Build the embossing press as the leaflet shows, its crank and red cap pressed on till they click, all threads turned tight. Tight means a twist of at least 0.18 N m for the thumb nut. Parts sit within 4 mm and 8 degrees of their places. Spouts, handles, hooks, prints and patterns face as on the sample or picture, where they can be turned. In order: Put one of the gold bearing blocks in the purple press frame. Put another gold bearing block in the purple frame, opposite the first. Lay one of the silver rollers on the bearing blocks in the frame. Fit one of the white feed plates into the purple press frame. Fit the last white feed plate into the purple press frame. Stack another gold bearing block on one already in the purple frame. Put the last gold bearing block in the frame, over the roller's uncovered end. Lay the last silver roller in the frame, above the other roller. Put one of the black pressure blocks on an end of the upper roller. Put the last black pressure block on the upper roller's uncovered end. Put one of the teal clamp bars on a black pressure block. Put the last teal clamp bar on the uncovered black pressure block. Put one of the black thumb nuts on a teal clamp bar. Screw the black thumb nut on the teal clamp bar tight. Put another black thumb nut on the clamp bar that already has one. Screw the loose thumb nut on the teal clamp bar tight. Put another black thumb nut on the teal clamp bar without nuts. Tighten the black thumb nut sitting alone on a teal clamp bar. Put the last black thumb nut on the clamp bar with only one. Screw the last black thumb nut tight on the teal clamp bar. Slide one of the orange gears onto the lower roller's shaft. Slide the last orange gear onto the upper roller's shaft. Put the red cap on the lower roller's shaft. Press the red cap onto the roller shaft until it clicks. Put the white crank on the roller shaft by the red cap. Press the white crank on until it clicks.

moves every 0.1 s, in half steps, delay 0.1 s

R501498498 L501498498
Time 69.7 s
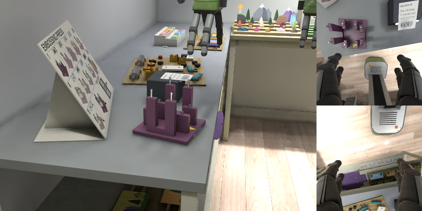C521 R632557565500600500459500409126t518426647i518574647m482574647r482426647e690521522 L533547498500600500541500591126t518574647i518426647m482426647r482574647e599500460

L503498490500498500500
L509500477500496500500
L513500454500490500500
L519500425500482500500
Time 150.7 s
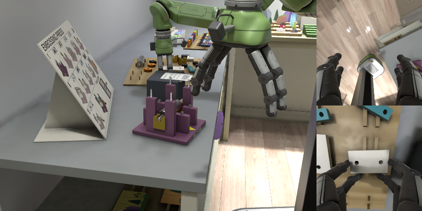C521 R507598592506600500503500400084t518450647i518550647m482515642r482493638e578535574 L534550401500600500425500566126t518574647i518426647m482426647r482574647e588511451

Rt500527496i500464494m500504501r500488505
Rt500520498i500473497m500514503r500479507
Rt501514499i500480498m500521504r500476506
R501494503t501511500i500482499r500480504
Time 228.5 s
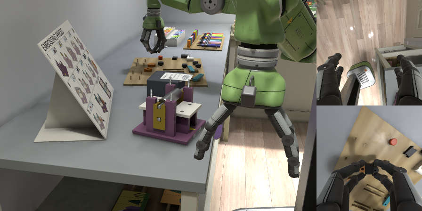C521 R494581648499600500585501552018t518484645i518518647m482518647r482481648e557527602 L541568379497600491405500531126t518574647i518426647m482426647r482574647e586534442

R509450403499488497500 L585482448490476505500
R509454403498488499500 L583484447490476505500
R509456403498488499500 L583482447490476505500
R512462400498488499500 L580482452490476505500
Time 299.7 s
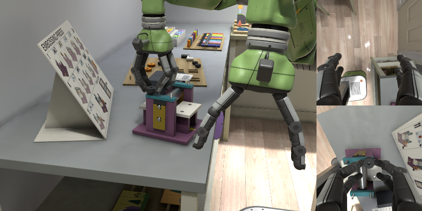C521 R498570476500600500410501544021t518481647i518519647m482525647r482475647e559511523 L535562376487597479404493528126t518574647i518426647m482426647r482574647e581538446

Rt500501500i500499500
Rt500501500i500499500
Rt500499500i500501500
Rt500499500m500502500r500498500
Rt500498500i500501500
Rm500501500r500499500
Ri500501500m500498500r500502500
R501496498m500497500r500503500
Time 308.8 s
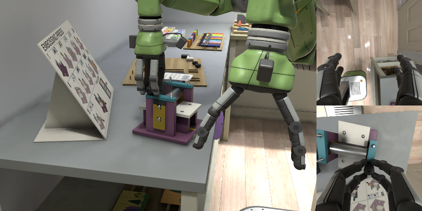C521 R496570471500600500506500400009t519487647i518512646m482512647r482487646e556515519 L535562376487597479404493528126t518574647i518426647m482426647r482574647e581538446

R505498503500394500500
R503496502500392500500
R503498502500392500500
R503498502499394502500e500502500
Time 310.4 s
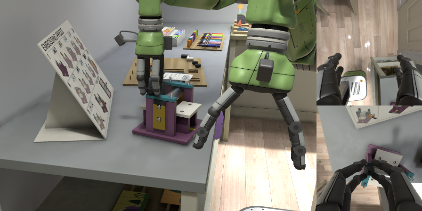C521 R496570472500600500486500599009t519487647i518512646m482512647r482487646e556508520 L535562376487597479404493528126t518574647i518426647m482426647r482574647e581538446

R503498502500392500500
R503498502498394499500
R505498503498394499500
R502498504499394502500
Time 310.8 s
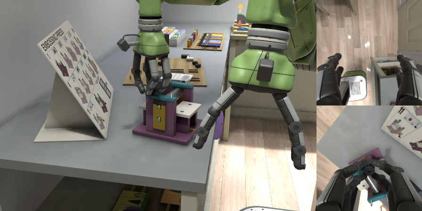C521 R496570471501600500425500566009t519487647i518512646m482512647r482487646e556503520 L535562376487597479404493528126t518574647i518426647m482426647r482574647e581538446

R502498504499402502500
R505498503500438500500
R505496503500478500500
R503498502
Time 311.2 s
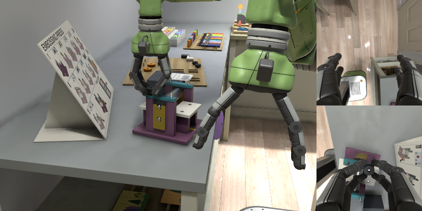C521 R496570472500600500401500514009t519487647i518512646m482512647r482487646e556501520 L535562376487597479404493528126t518574647i518426647m482426647r482574647e581538446

hold
hold
Rt500504500i500498500m500497500r500502500
Rt500506500i500496500m500495500r500505500
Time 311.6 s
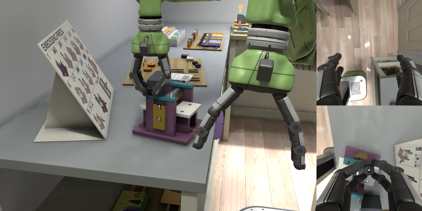C521 R496570472500600500401500514008t519488647i518512646m482512647r482488646e556501520 L535562376487597479404493528126t518574647i518426647m482426647r482574647e581538446

Rt500506500i500496500m500495500
Rt500506500i500495500m500494500r500505500
Ri500495500r500505500
Rt500502499i500498500m500498499r500502500
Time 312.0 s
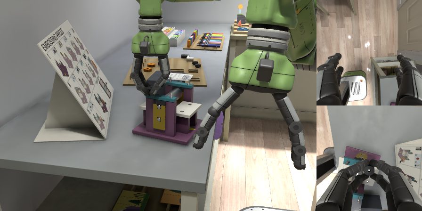C521 R496570472500600500401500514000t519494648i518508647m482507648r482492647e556501520 L535562376487597479404493528126t518574647i518426647m482426647r482574647e581538446

Rt500513493i500483491m500482490r500517491
Rt499524484i500468478m500466477r500532478
R503498502500508500500t499532477i500459466m500458465r500541466
R503496502500544500500i500459468m500459467r500540468
R503496502500584500500i500460469
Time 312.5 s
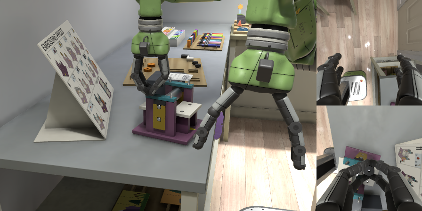C521 R495570472500600500404500528000t519498645i518505645m482504645r482495645e556502520 L535562376487597479404493528126t518574647i518426647m482426647r482574647e581538446

R503496502500604500500t500526483i500465474m500463472r500537473
R503494502499608502500t500528480i500462470m500460468r500540469
R503496502499606502500
R504496500500606500500
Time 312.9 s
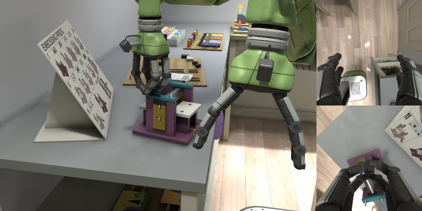C521 R496570472500600500444500583000t519498645i518505645m482504645r482495645e557508520 L535562376487597479404493528126t518574647i518426647m482426647r482574647e581538446

R503496502500608500500
R503496502500608500500
R503496502500606500500
R503496502502606501500t499528480
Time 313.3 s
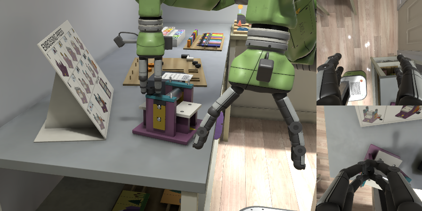C521 R496570472500600500521500598000t520498645i518505645m482504645r482495645e556511520 L535562376487597479404493528126t518574647i518426647m482426647r482574647e581538446

R503494502502608501500
R503494502500608500500
R503496502500608500500
R503496502500606500500
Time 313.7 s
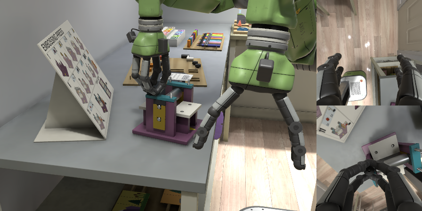C521 R496570472500600500586500551000t520498645i518505645m482504645r482495645e556513520 L535562376487597479404493528126t518574647i518426647m482426647r482574647e581538446

R503496502499606502500
R503496502499608502500
R503496502500608500500
R502496504500606500500
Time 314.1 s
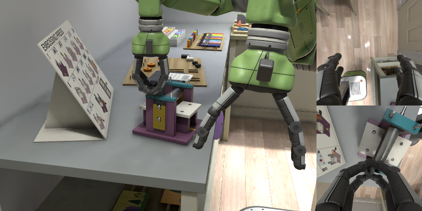C521 R496571471500600500596500474000t520498645i518505645m482504645r482495645e556516520 L535562376487597479404493528126t518574647i518426647m482426647r482574647e581538446

R502494504500606500500
R503496502500608500500
R503496502500608500500
R503494502500608500500
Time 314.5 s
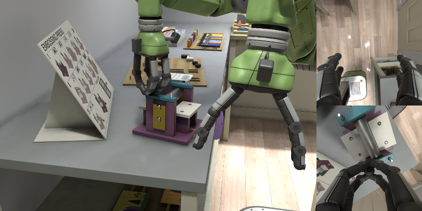C521 R496570471500600500538500408000t520498645i518505645m482504645r482495645e556516519 L535562376487597479404493528126t518574647i518426647m482426647r482574647e581538446

R503496502500606500500
R503496502500606500500
R505494503500608500500
R505496503500608500500
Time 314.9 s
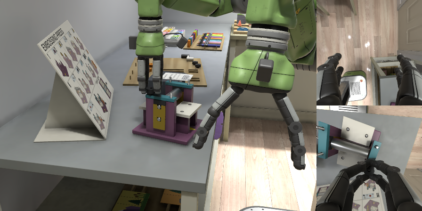C521 R496570471500600500469500405000t520499645i518505645m482504645r482495645e556516519 L535562376487597479404493528126t518574647i518426647m482426647r482574647e581538446

R503496502499608502500
R503494502499606502500
R505496503500608500500
R503496502500600500500i500461469
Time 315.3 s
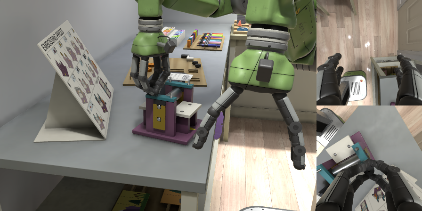C521 R496570472500600500406500466000t520499644i518505645m482504645r482495645e556517519 L535562376487597479404493528126t518574647i518426647m482426647r482574647e581538446

R503496502500562500500
R503494502500522500500
hold
Rt499522485i500466476m500465475r500534476
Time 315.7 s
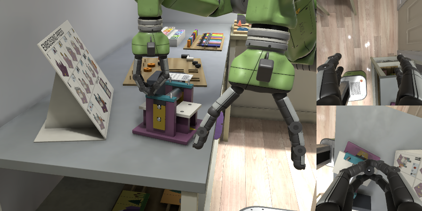C521 R496570472501600500400501494000t520499644i518505645m482504645r482495645e556516519 L535562376487597479404493528126t518574647i518426647m482426647r482574647e581538446

Rt499519489i500470481m500470480r500529481
R503496502499500502500t499522486i500466476m500466476r500533477
Rt499519488i500469479m500469479r500530480
Rt499508494i500482489m500483490r500517490
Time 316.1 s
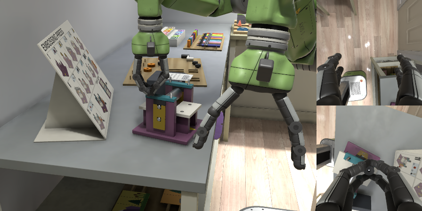C521 R495570472500600500400500494000t520498645i518507646m482504645r482495645e556517520 L535562376487597479404493528126t518574647i518426647m482426647r482574647e581538446

Rt499494500i500499498m500501499r500499499
Rt499490501i500505500m500508501r500493501
Rt499492502
Rr500495501
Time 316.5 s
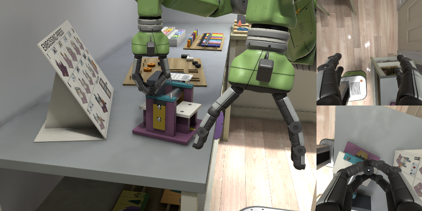C521 R495570472500600500400500494002t519491645i518509646m482508646r482491646e556517519 L535562376487597479404493528126t518574647i518426647m482426647r482574647e581538446

R505498503500476500500t500498501r500496501
R505498503500432500500r500498500
R504500505500404500500
R504500505500394500500r500501500
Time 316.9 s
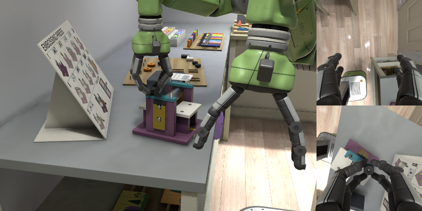C521 R496570471500600500412500452008t519488647i518512646m482512646r482487646e556517519 L535562376487597479404493528126t518574647i518426647m482426647r482574647e581538446

R503498502500394500500
R503498502500394500500
R503496502500392500500
R505498503500392500500
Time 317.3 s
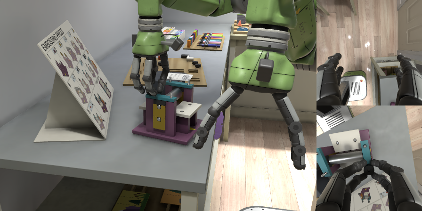C521 R495570472500600500473500404008t519488647i518512646m482512646r482488646e556516519 L535562376487597479404493528126t518574647i518426647m482426647r482574647e581538446

R505498503500394500500
R505500503500394500500
R503496502500392500500
R503498502500392500500
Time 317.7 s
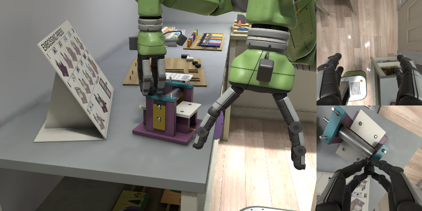C521 R496570472500600500552500414008t519488647i518512646m482512646r482488646e556515519 L535562376487597479404493528126t518574647i518426647m482426647r482574647e581538446

R503498502499394502500e498506499 Le499498497
R502498504499394502500
R504498505500394500500
R503496502500394500500
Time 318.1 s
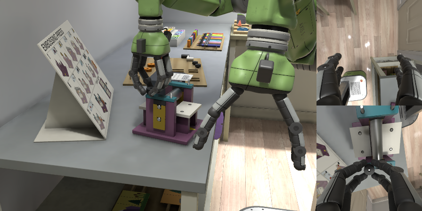C521 R495570472500600500595500468008t519488647i518512646m482512646r482488646e556515520 L535562376487597479404493528126t518574647i518426647m482426647r482574647e581538446

R503498502500394500500
R503498502500394500500
R503498502500392500500
R505498503499392502500
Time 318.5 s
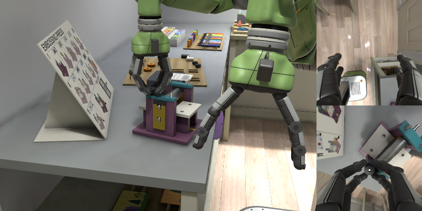C521 R496570472501600500589499546008t519488647i518512646m482512646r482488646e556512519 L535562376487597479404493528126t518574647i518426647m482426647r482574647e581538446

R505496503499394502500
R503498502500394500500
R503498502500394500500
R503498502500392500500
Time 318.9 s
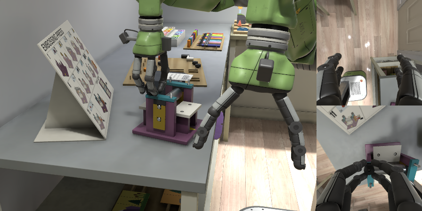C521 R496570471500600500519500598008t519488647i518512646m482512646r482488646e556510520 L535562376487597479404493528126t518574647i518426647m482426647r482574647e581538446

R502500504500392500500
R503496502500394500500
R505498503500394500500
R503498502497394501500
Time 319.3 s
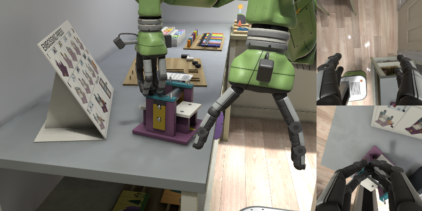C521 R496570471500600501450500587008t519488647i518512646m482512646r482488646e556506520 L535562376487597479404493528126t518574647i518426647m482426647r482574647e581538446

R503498502498394499500
R504498505500394500500
R503496502500418500500
R503498502500460500500
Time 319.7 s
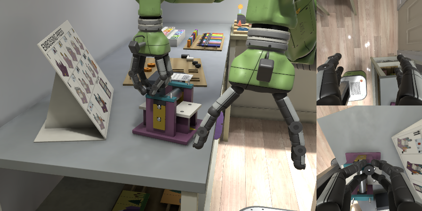C521 R496570472500600500402500521008t519488647i518512646m482512646r482488646e556501520 L535562376487597479404493528126t518574647i518426647m482426647r482574647e581538446

hold
hold
hold
Rt500505500i500496500m500495500r500505500
hold
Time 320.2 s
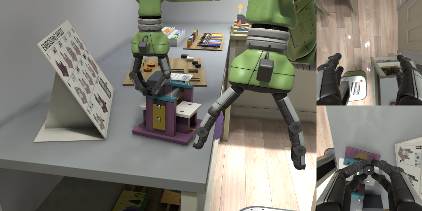C521 R495570472500600500401500517007t519489647i518511646m482512647r482489647e556501519 L535562376487597479404493528126t518574647i518426647m482426647r482574647e581538446

Rt500505500i500496500m500495500r500505500
Rt500505500i500495500m500495500r500501500
hold
Rt500509495i500487494m500487493r500515493
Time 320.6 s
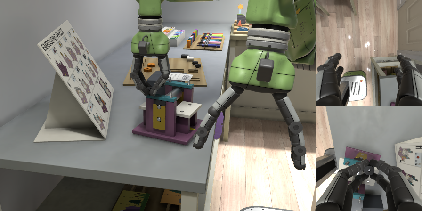C521 R496570472500600500401500517000t519494647i518508647m482507647r482491647e556501519 L535562376487597479404493528126t518574647i518426647m482426647r482574647e581538446

Rt500517489i500476485m500476485r500527485
Rt500524485i500467478m500467478r500535478
R503498502499524502500e502522501 Le499498497
R503496502499566502500i500469480m500469480
